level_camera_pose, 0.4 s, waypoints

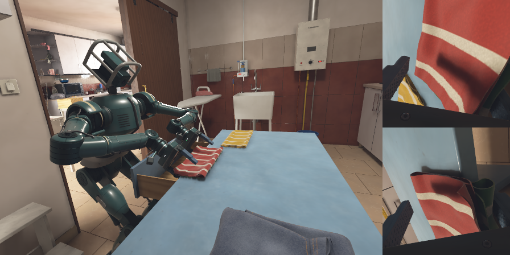R -40 358 691, 74 59 -33, -54 81 24, 95. L 46 359 893, 75 57 -32, -52 82 24, 95. Base. Camera 1172, -2 25 97, 100 8 0
R490589423574559467446581524095 L512590473575557468448582524095 B500500500

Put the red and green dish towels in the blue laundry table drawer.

R488587424 L509587474575557468448582524095
